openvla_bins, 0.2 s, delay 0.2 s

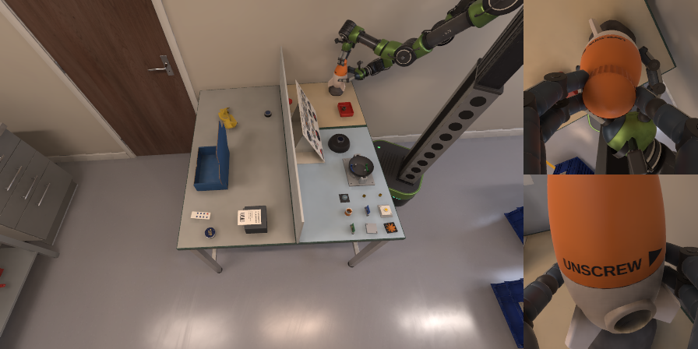R 530 -661 1623, -92 -5 39, 26 -83 49, 79, tips 0 -47 145, 12 49 146, -12 50 146. L 518 -717 1539, 4 53 85, 60 -69 40, 36, tips 0 27 145, 12 -27 146, -12 -26 146. Base. Camera 2003, -5 -52 -85

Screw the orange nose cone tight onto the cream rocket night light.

128 128 128 128 128 128 130 128 128 128 128 128 128 128 128 128 128 128 128 132 170 194 44 128 129 128 128 128 128 128 128 128 128 128 128
